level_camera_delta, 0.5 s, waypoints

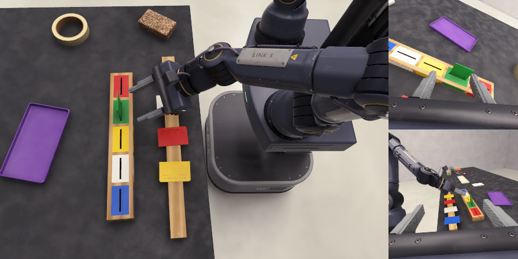R -46 538 684, -1 7 -100, -100 3 2, 110. L -87 659 338, -80 58 -13, -31 -22 93, 62. Camera 764, 6 92 39, 100 -6 0

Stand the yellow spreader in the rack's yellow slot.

R500500500500500500500 L557501451576427502510
